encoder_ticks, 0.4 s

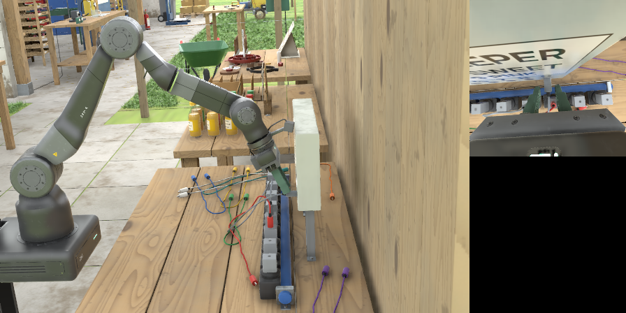R joints -7 45 73 -5 37 11, 727 8 211, 42 0 -91, 0 -100 0, 28. Torso joints 503. Base. Camera 742 -1509 794, -9 95 -31, 100 7 -7
1964,2561,2877,1989,2472,2168,28,503,0,0,2048

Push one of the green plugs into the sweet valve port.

1935,2482,2904,2028,2510,2108,28,503,0,0,2048
